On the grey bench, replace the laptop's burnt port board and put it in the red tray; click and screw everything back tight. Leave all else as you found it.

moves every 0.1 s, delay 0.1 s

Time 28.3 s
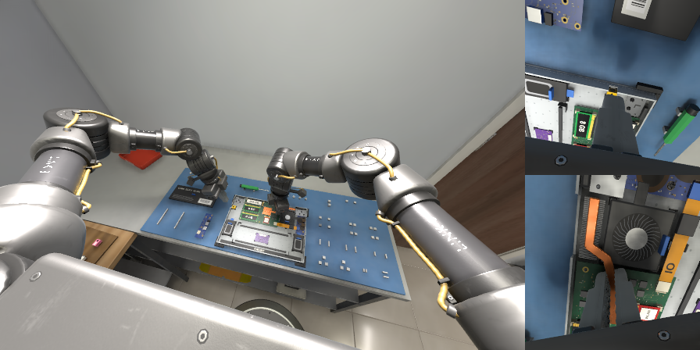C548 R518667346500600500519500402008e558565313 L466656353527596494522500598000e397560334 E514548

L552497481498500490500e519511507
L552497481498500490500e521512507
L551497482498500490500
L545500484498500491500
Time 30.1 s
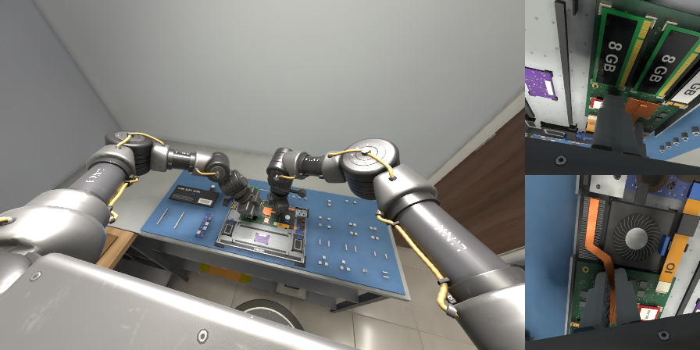C548 R518667346500600500519500402008e558565313 L502666340548587489522500597000e414577338 E514548

L501506500
hold
hold
R500498500 L500507500
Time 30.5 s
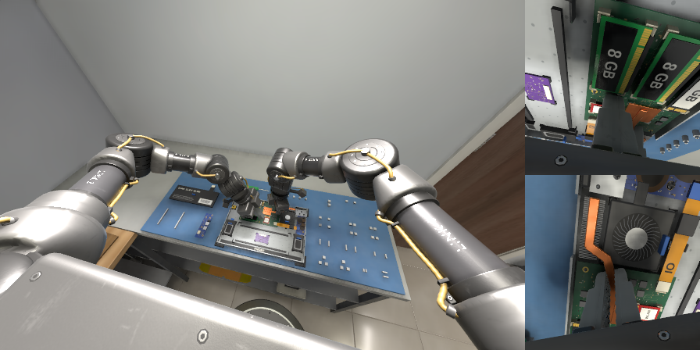C548 R518667347500600500519500402008e558566313 L502667340549586489522500597000e413578338 E514548

R500497500 L500508500
R500495500 L500509500
R500494500 L500510500
R500493500
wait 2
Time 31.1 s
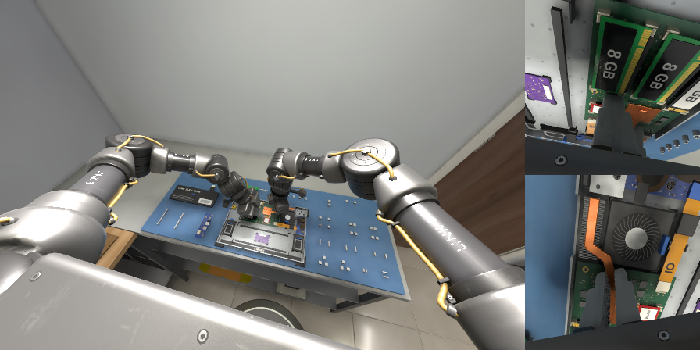C548 R518667347500600500519500402008e558566313 L502667340550586488523500597000e413578337 E514548

hold
hold
R500492500 L501512500
R501491500 L501513500
R500490500 L501514500
R500489500 L500516500e507505501
Le507505501
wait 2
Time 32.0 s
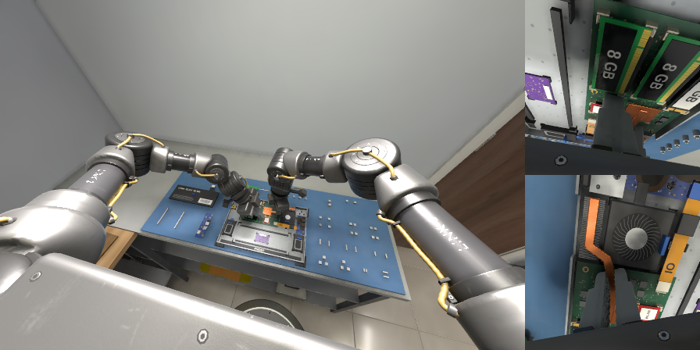C548 R518667347500600500519500402008e558565313 L502667340550586488523500597000e413577338 E514548

hold
hold
R500488500 L500517500
R500487500 L500518500
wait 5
R500491500
R500494500
R500497500
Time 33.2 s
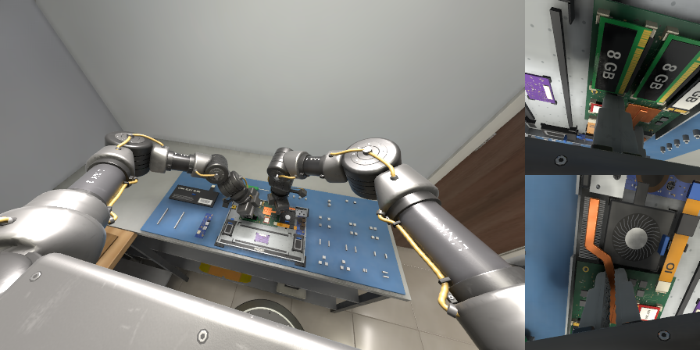C548 R518667347500600501519501402008e559565313 L502667340551585488523500597000e413577338 E514548

R500499500
R500500500
R500500500499500500510
R500500500499500500506
hold
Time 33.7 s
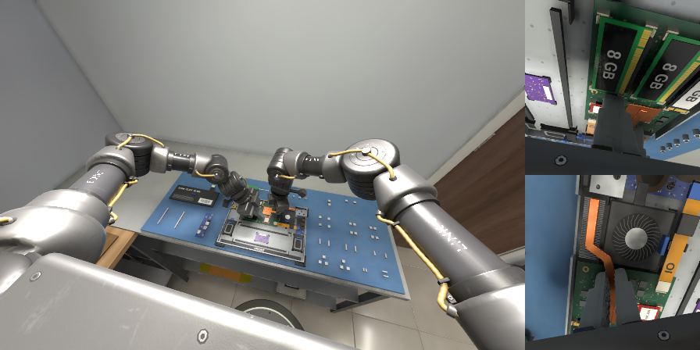C548 R518667347500600501519501402008e558566314 L502667341551586489523500597000e413577339 E514548

hold
hold
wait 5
R501502504
R501503504
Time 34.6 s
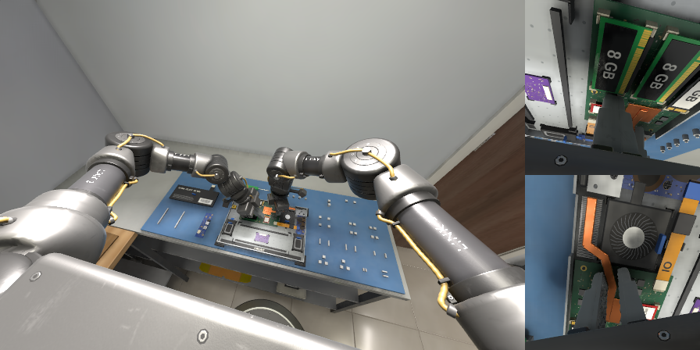C548 R518667347500600500519500402014e558566314 L502667341551586489523499597000e413577339 E514548

R501503504
hold
hold
R501501503
R501496503
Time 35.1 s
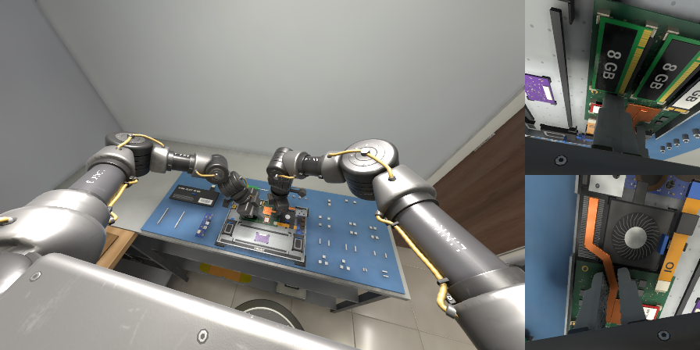C548 R518667348500600500519500402014e558566314 L502667341551586489523499597000e413577339 E514548

R502491501500501500500
R508488494500508500500
R513488486500516501500
R519493479499523501500
